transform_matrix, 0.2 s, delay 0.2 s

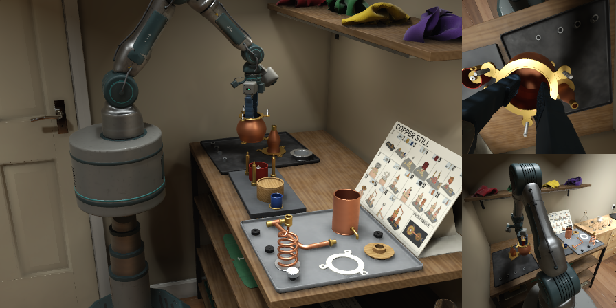R 544 19 200, 1 1 -100, 55 84 2, 34. Base. Camera -51 -1941 825, 23 90 -36, 97 -25 -2
matrix: -0.838 0.545 0.009 0.544 0.545 0.838 0.015 0.019 0.001 0.017 -1.000 0.200; gripper: 0.034
base: 0.000 0.000 0.000

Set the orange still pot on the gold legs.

matrix: -0.917 0.398 0.002 0.536 0.398 0.917 0.005 -0.080 0.000 0.005 -1.000 0.226; gripper: 0.038
